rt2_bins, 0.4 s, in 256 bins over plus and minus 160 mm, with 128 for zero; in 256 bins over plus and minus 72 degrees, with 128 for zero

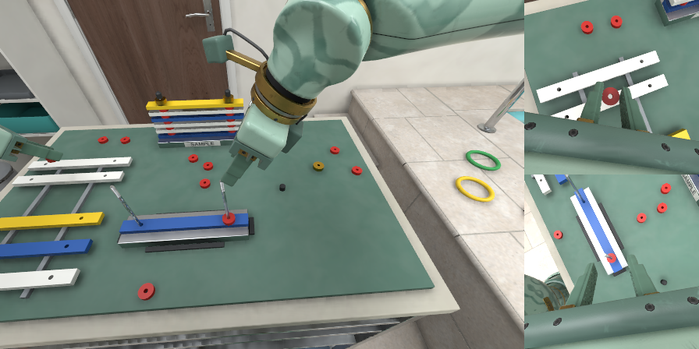R 422 19 188, 13 46 -88, 97 -25 1, 44. L 579 435 100, 49 -27 -83, -52 -85 -2, 24. Base. Head -4 46. Camera 174 -5 425, 69 -5 -73, -7 -100 0

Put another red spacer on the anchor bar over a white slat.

0 189 158 147 128 127 128 154 92 83 148 130 130 99 213 128 128 128 128 128
